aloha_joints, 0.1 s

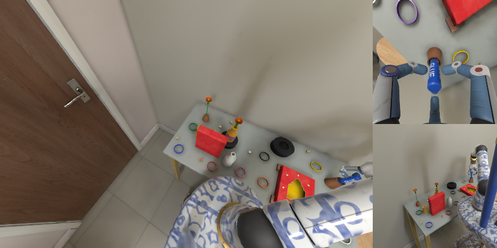R joints 44 53 1 68 -1 59 -68, 483 -405 105, 0 0 -100, 91 42 0, 31, tips 0 -24 132, 20 12 132, -20 11 132. Torso joints 535. Base. Camera 2 185 767, 49 27 -83, 48 -88 0
[0.774, 0.917, 0.019, 1.189, -0.018, 1.036, -1.192, 0.22, 0.000, -0.024, 0.132, 0.020, 0.012, 0.132, -0.020, 0.011, 0.132, 0.535, 0.000, 0.000, 0.000]

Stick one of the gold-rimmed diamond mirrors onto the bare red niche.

[0.774, 0.886, 0.019, 1.182, -0.018, 1.075, -1.192, 0.22, 0.000, -0.024, 0.132, 0.020, 0.012, 0.132, -0.020, 0.012, 0.132, 0.535, 0.000, 0.000, 0.000]
